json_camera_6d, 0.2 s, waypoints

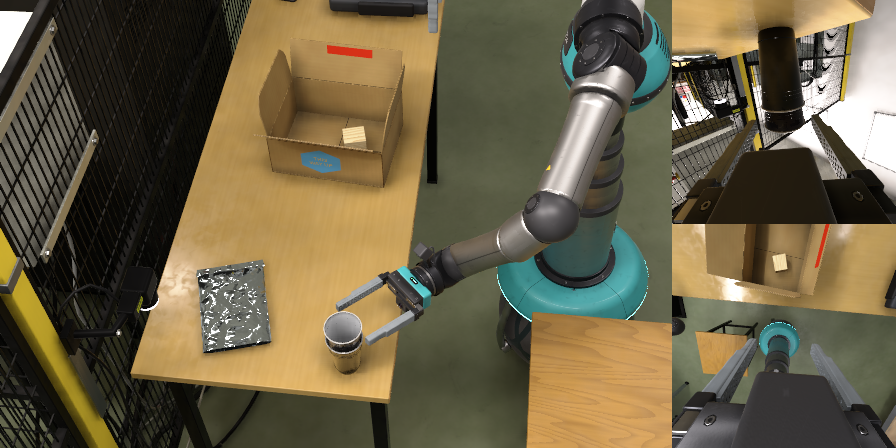R 192 -411 1924, 8 63 77, 16 -77 62, 80. L 38 174 1781, -82 45 -36, 57 61 -55, 80. Camera 1603, -8 -63 -77
{"right": {"position": [0.192, -0.411, 1.924], "rotation": [-0.985, -0.072, 0.158, 0.155, -0.772, 0.616], "gripper": 0.080}, "left": {"position": [0.038, 0.174, 1.781], "rotation": [0.029, 0.656, 0.754, 0.575, 0.606, -0.550], "gripper": 0.080}}

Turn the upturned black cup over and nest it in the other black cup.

{"right": {"position": [0.192, -0.411, 1.924], "rotation": [-0.985, -0.072, 0.158, 0.155, -0.772, 0.616], "gripper": 0.080}, "left": {"position": [0.056, 0.144, 1.768], "rotation": [0.027, 0.658, 0.753, 0.575, 0.606, -0.550], "gripper": 0.080}}
